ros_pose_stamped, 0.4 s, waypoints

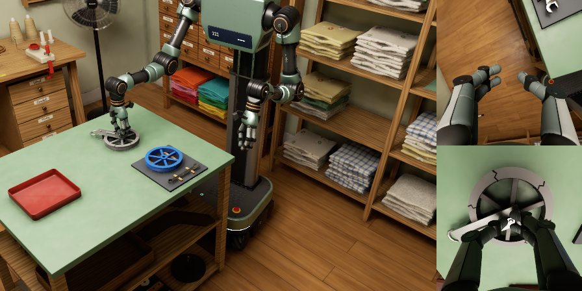R 562 -297 52, 0 0 -100, 10 100 0, 2, tips 0 -11 145, 12 9 146, -12 8 146. L 441 272 137, 37 0 -93, -56 -80 -23, 27, tips 0 23 145, 12 -22 147, -12 -22 147. Base. Camera 1717 908 1087, -71 -42 -56, -53 85 4
right_pose: {position: {x: 0.5619, y: -0.2970, z: 0.0520}, orientation: {x: 0.048, y: 0.999, z: -0.002, w: 0.001}}
right_gripper: {position: 0.0021}
right_thumb: {thumb_x: 0.0000, thumb_y: -0.0108, thumb_z: 0.1450}
right_index: {index_x: 0.0115, index_y: 0.0086, index_z: 0.1465}
right_middle: {middle_x: -0.0115, middle_y: 0.0083, middle_z: 0.1463}
left_pose: {position: {x: 0.4411, y: 0.2721, z: 0.1371}, orientation: {x: -0.931, y: 0.311, z: -0.181, w: 0.061}}
left_gripper: {position: 0.0272}
left_thumb: {thumb_x: 0.0000, thumb_y: 0.0228, thumb_z: 0.1452}
left_index: {index_x: 0.0115, index_y: -0.0216, index_z: 0.1466}
left_middle: {middle_x: -0.0115, middle_y: -0.0216, middle_z: 0.1466}
base: {forward: 0.0000, left: 0.0000, turn_left: 0.000}

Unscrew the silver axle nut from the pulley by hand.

right_pose: {position: {x: 0.5647, y: -0.2976, z: 0.0520}, orientation: {x: -0.410, y: 0.912, z: -0.002, w: -0.001}}
right_gripper: {position: 0.0000}
right_thumb: {thumb_x: 0.0000, thumb_y: -0.0072, thumb_z: 0.1433}
right_index: {index_x: 0.0115, index_y: 0.0045, index_z: 0.1445}
right_middle: {middle_x: -0.0115, middle_y: 0.0053, middle_z: 0.1449}
left_pose: {position: {x: 0.4412, y: 0.2719, z: 0.1372}, orientation: {x: -0.931, y: 0.311, z: -0.181, w: 0.061}}
left_gripper: {position: 0.0276}
left_thumb: {thumb_x: 0.0000, thumb_y: 0.0231, thumb_z: 0.1453}
left_index: {index_x: 0.0115, index_y: -0.0221, index_z: 0.1463}
left_middle: {middle_x: -0.0115, middle_y: -0.0221, middle_z: 0.1463}
base: {forward: -0.0008, left: 0.0002, turn_left: 0.000}
